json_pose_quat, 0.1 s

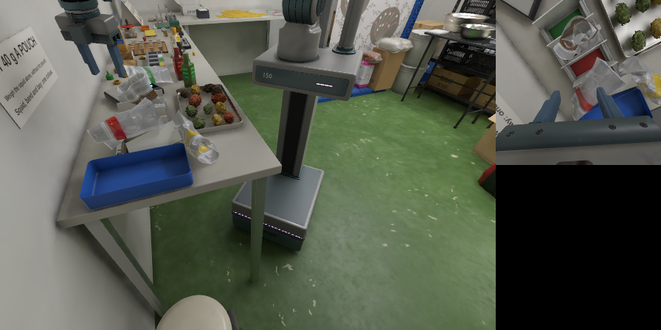R 552 -362 1037, -8 -8 -99, -32 95 -5, 60. Base. Camera 938 211 1236, -68 -31 -66, -42 91 0
{"arm": {"position": [0.552, -0.362, 1.037], "rotation": [0.048, 0.161, -0.985, 0.035], "gripper": 0.060}, "base": [0.000, 0.000, 0.000]}

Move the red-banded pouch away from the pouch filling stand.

{"arm": {"position": [0.566, -0.355, 1.035], "rotation": [0.053, 0.074, -0.995, 0.043]}}
